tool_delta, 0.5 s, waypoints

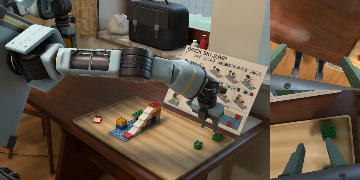R 301 650 1164, 20 94 26, 76 2 -65, 42. L -320 466 1524, 0 100 0, 80 0 -60, 110. Base. Camera 711, 1 39 92, 100 -2 0

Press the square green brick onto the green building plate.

R516532512498505500500 L500500500 B500500500
